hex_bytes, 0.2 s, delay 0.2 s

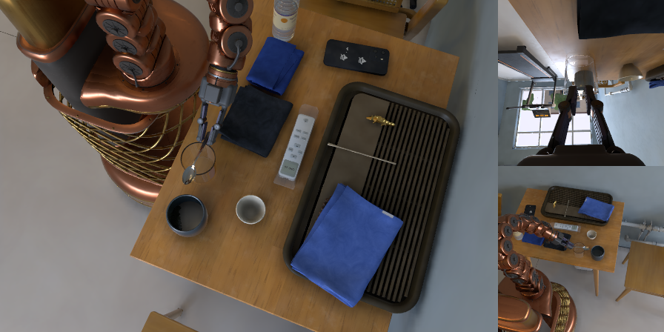R -101 899 385, -27 64 -72, 94 1 -34, 14. Camera 999, -1 94 33, 100 1 0

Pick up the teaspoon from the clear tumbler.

800800800800800800FFF
